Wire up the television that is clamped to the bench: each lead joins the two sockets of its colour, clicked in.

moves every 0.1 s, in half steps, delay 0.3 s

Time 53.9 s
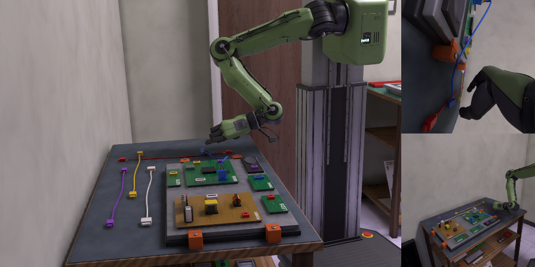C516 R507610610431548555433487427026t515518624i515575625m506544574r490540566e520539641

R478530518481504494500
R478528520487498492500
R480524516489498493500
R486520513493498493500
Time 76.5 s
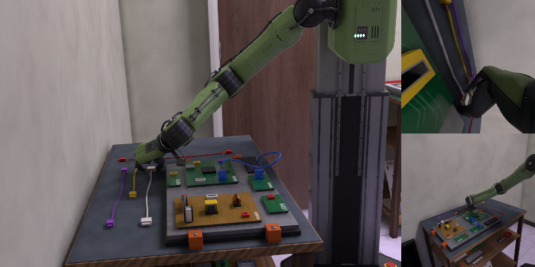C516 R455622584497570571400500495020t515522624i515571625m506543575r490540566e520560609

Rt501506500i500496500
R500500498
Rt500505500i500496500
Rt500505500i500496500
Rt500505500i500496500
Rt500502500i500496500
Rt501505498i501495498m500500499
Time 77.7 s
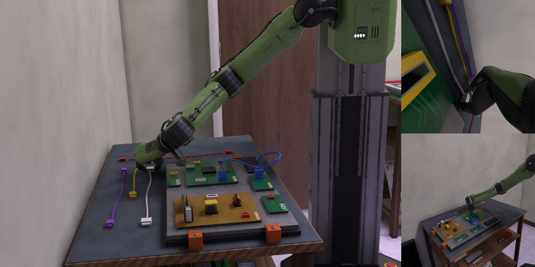C516 R455622584497571571400500495010t515530624i515565625m506543573r490540564e520560609

Ri501492498m500500497r500500497
Rt501508498m500500497r500501497
Rm500500497
hold
Rm500500497r500501498
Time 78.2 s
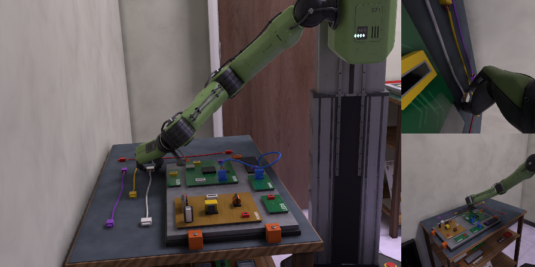C516 R455622584497571571400500495009t515530624i515566625m506544568r490540559e520560609

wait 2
Rm500501499r499501499
hold
R500502500
hold
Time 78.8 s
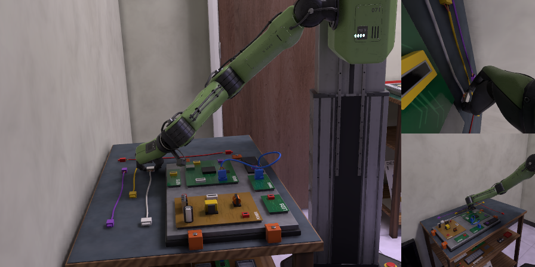C516 R455622584497571571400500495010t515530624i515566625m507544563r490543556e520560609

Rt501509497i501491497
Rt501511497i502489497
Rt501509498i501491498
R502498500t501510497i501490497
R500480498502502502500t502513496i502486496
R499458492501502508500t501509498i502491498
R508430467487506523500
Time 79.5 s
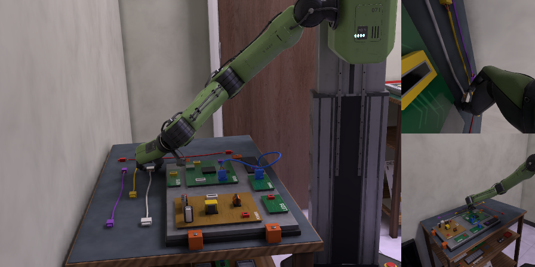C516 R455622584497571571400500495010t515530624i515566625m507544563r489543556e520560609

R521416442468510537500
R532424433453514543500t501510497i501489497
R539444440443516542500t501513496i501487496
R540460454439520539500t502515495i502485495
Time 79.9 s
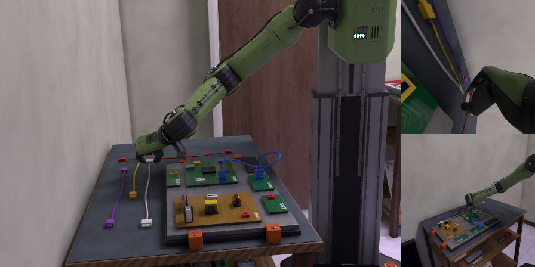C516 R456610577488576564401485500010t515530624i516566625m507544563r489543556e517556612

R536468464437520537500t502517495i503483495
R531472471438520533500t502519494i503481494
R531472471434516531500t501517495i502483495
R536474468433512526500t500510497i501490497m500501499
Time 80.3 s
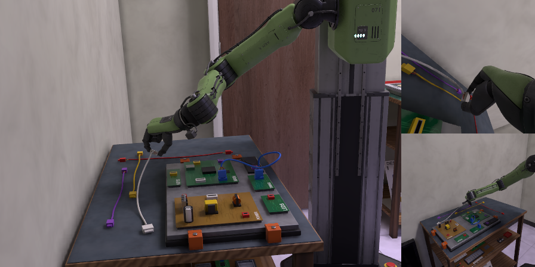C516 R463601566472589536409464520009t515531624i515565625m507544563r489543556e515554615

R541476460429504520500t501509498i502491498
R552484448426490510500
R566494437430476498500
R580510435445456486500
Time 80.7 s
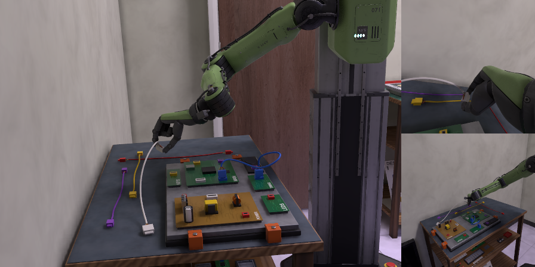C516 R470595557453588491421463549010t515530624i515565625m507545562r489543556e513549622

R588522438464440478500t501511497i501488497
R581532445490428479500t501514496i501486496
R566540455508426485500t502516495i502484495
R537546474511444489500t502518494i503482494
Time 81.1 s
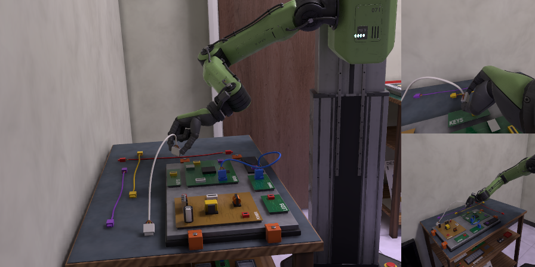C516 R486595542469578446407487534010t515530624i516565625m507545562r489543556e509539628

R513546493507468491500t502520493i503480493
R500530502503486494500t502521492i503479492
Rt502517494i503482494
Rt501510497i502489497
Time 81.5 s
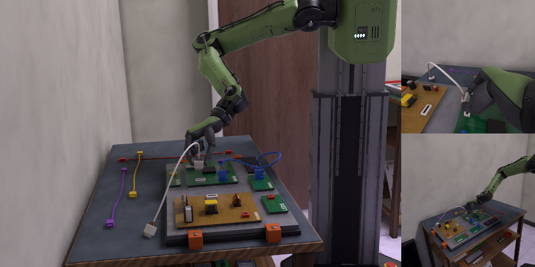C516 R496604536499582443400496496009t515531624i515565625m507545562r489543556e507533629

Rt501508498i502491498
Rt501509498
hold
hold
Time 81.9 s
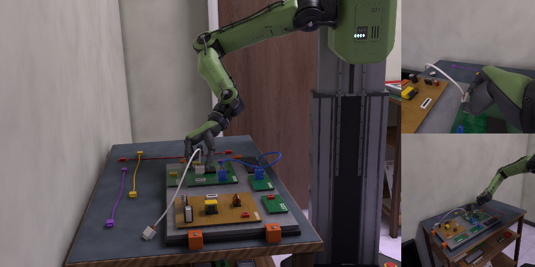C516 R496605536501583444400497494010t515530624i515565625m507545562r489543556e507533629

hold
hold
hold
R500502500
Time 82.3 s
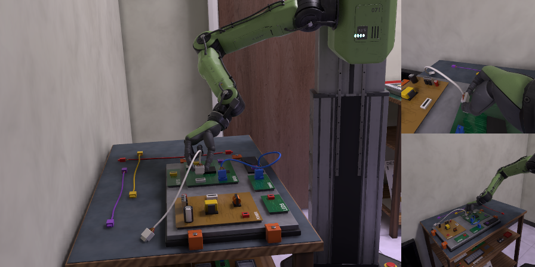C516 R495605536501583444400497494010t515530624i516565625m507545562r489543556e507533629

R498506500500498500500
R498510500502498500500
R500510500
R502510498
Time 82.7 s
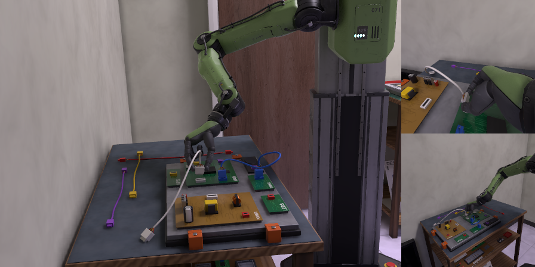C516 R495606536501583444400497493010t515530624i516565625m507545562r489543556e508533629

R500506498
R500504498
R500502496
R502502496
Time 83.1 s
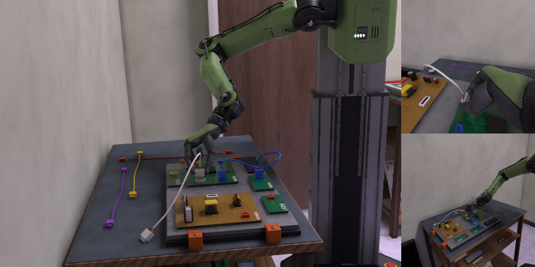C516 R495608536501583444400497493010t515530624i516565625m507545562r489543556e510538631

R502502500
R502500504
R499500506502500500500
R497500506
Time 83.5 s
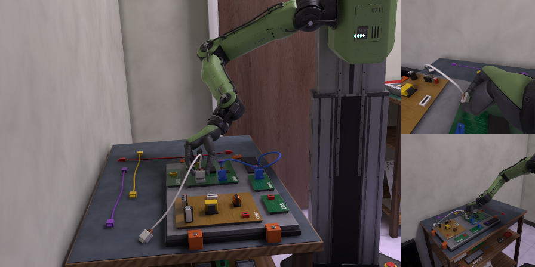C516 R496609536501583444400497493010t515530624i516565625m507545562r489543556e510539631

R498502502500500500500
R498502496
R501500492
R505500494
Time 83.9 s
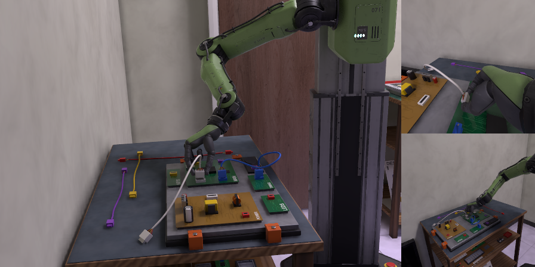C516 R495609537501584445400497493010t515530624i516565625m507545562r489543556e510538631

R506500499
R504500502
R499500506
R496502504502496500500
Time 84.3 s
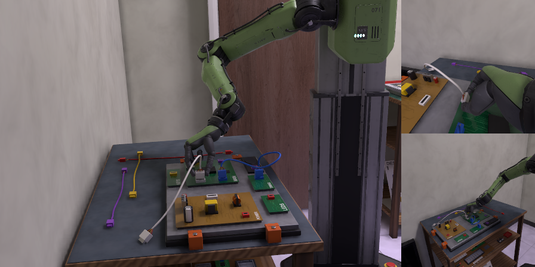C516 R496609536501583445400497493010t515530624i516565625m507545562r489543556e511540631

R494502499502490500500
R492502497504484502500
R494502497504480502500t501512497i501489497
R502502498t501510497i500491497
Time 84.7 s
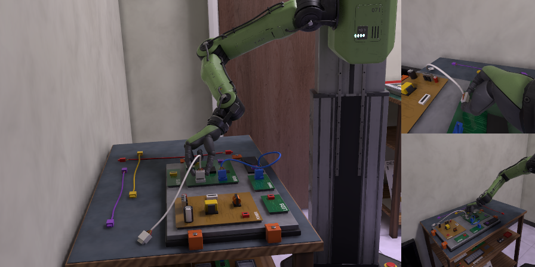C516 R495609536503584445401497489010t516530624i516565625m507545562r489543556e510537631

R508502501500502500500
R510502503498518502500t502513496i502488496
R509502505500530502500t502514496i503485496
R508504503500530500500t502516495i503483495
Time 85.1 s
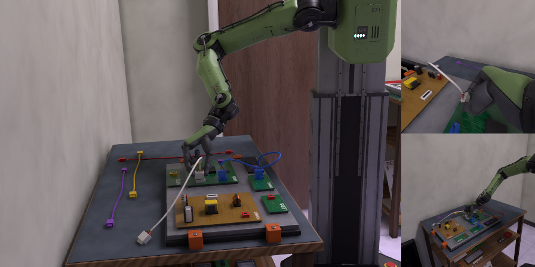C516 R495609536506585447402496482010t515531624i515566625m507545562r489543556e508534630

R500504502500520500500t501518494i502481494
R494504503502504500500t501520493i503478492
R491504505502486500500
R491504505504474500500t499520493
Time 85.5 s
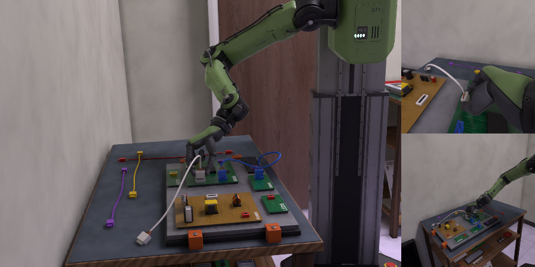C516 R496609537496585447400495500009t517531624i516565625m507545562r489543556e514546632

R494504503506470501500
R498504504506480501500
R500504504502500500500
R502504504500512500500
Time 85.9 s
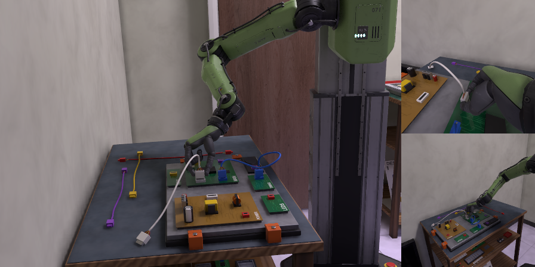C516 R495610537502585448401495487009t518530624i517564625m507545562r489543556e510539631

R502504502
hold
R500502500
hold
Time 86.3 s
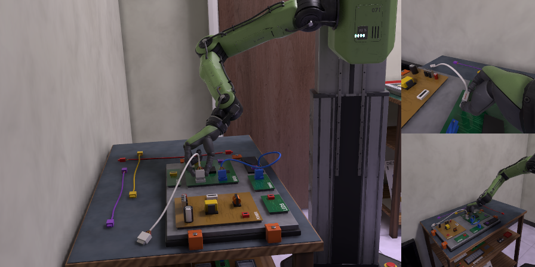C516 R495610538502586449401495487009t516531624i517565625m507545562r489543556e510537631

hold
hold
hold
hold
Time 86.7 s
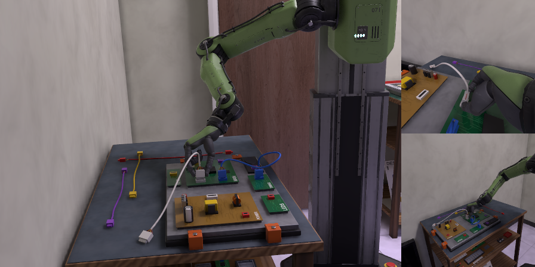C516 R495610538502586449401495487009t515531624i517565625m507545562r489543556e510538631

Rt503521493i502480493
hold
hold
R496502498500496500500
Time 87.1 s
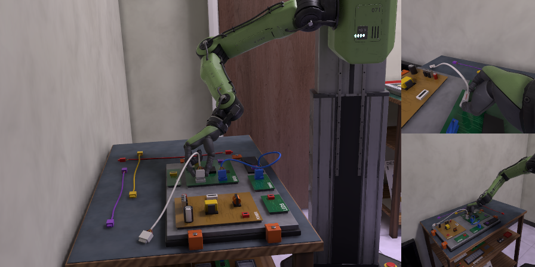C516 R495610538502586449401495487009t514531624i517565625m507545562r489543556e510538631

R494502497502490500500
R496502498502486500500
R502502498502488500500t503516495i501484495
R506504501500502500500
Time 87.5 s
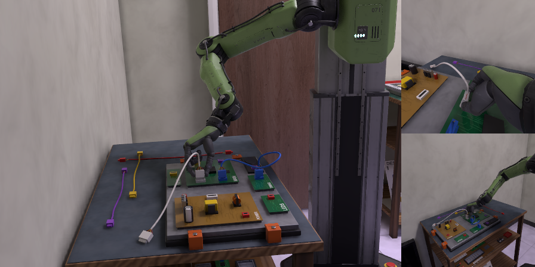C516 R495610537504586449401494484009t515531624i516565625m507545562r489543556e509536631

R510504503498522500500t503519494i502482494
R508504503498534500500t502521493i503480493
R502504500498536500500
R498504498500518500500
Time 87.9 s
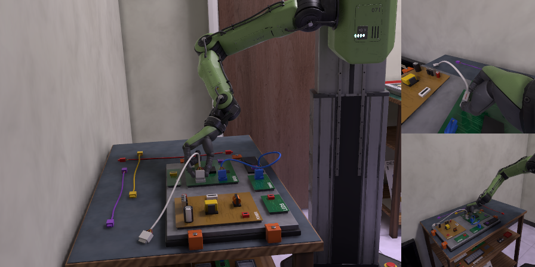C516 R495611538504586450402494482010t516530624i515565625m507545562r489543556e508535630

R494504497500496500500
R492504499500480500500
R496504500502478500500
R498504500502488500500
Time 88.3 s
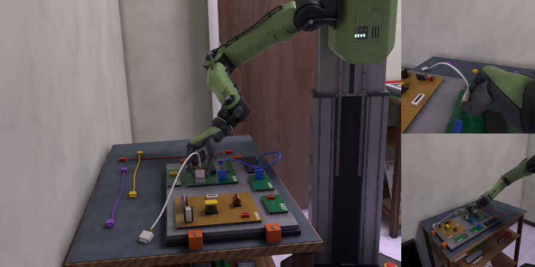C516 R496611538496586449400494498009t517531624i515565625m507545562r489543556e514546632

R500504498500504500500t499521493
hold
R500504498500506500500
hold
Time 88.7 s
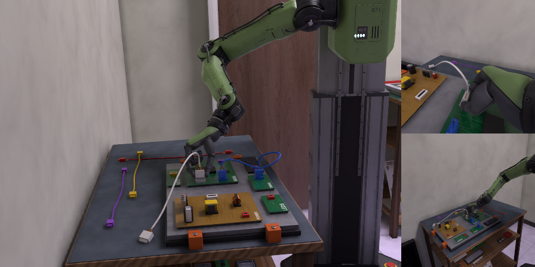C516 R495611538501586449401494488009t517531624i515565625m507545562r489543556e511540632

hold
Rt500523492i504477492m500500501
R496504498498492498500t502534485i506467484
R494506497498480496500t503536483i507465482
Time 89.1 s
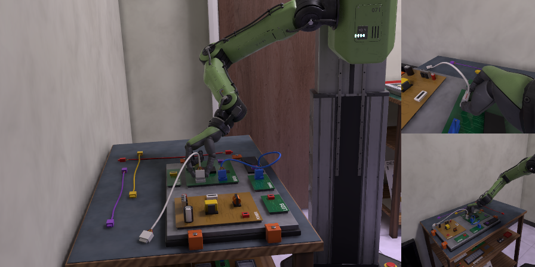C516 R495611538499586449401494492009t516531624i515565625m507545562r489543556e512543632

R494506495500474496500t503537483i506464482
R494508495502476496500t503537482
R498510496500492498500
R502512498498512500500
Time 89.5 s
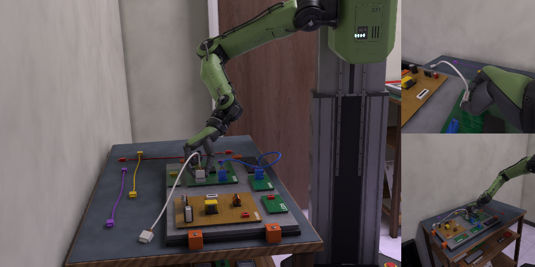C516 R495611538505586448401496483009t516531624i516564624m507545563r489543556e510538631

R504512498498524500500
R506514497498526500500
R503514494500510500500t504537482
R498512496500490498500
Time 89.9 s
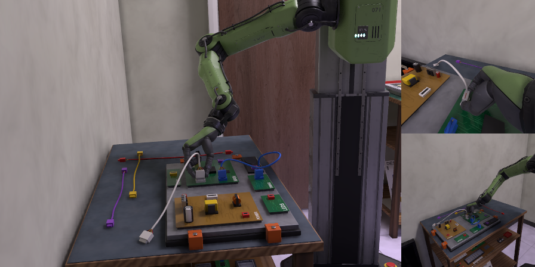C516 R495611538504585448401496485008t516532624i517565625m507545563r489543556e510538631

R496512496502486498500
hold
R498512496
hold
